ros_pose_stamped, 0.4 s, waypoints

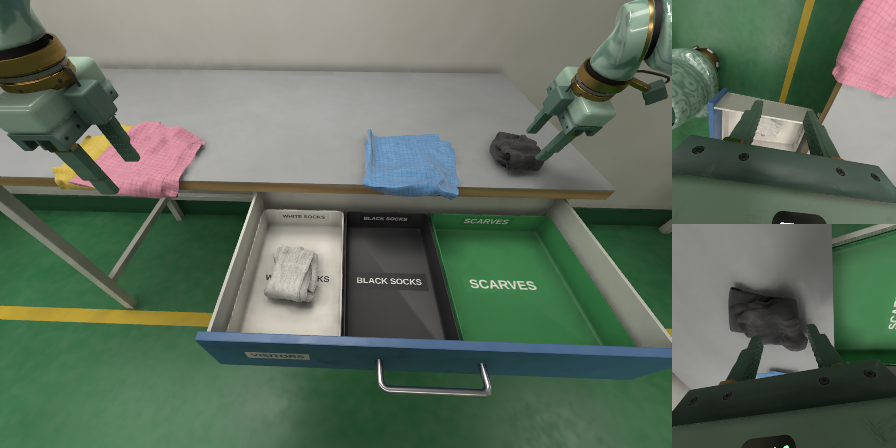R 743 -408 217, 29 1 -96, -96 3 -29, 60. L 560 300 286, 9 0 -100, 100 -1 9, 55. Base. Head 0 48. Camera 253 0 515, 67 0 -74, 0 -100 0
right_pose: {position: {x: 0.7429, y: -0.4077, z: 0.2172}, orientation: {x: -0.688, y: 0.711, z: -0.096, w: 0.109}}
right_gripper: {position: 0.0595}
left_pose: {position: {x: 0.5603, y: 0.3001, z: 0.2856}, orientation: {x: 0.708, y: 0.704, z: 0.029, w: 0.032}}
left_gripper: {position: 0.0548}
base: {forward: 0.0000, left: 0.0000, turn_left: 0.000}
head: {pan: 0.000, tilt: 0.839}

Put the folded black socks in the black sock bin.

right_pose: {position: {x: 0.7494, y: -0.4037, z: 0.2038}, orientation: {x: -0.689, y: 0.710, z: -0.096, w: 0.110}}
left_pose: {position: {x: 0.5602, y: 0.3004, z: 0.2856}, orientation: {x: 0.708, y: 0.704, z: 0.029, w: 0.033}}
base: {forward: 0.0002, left: 0.0003, turn_left: 0.000}
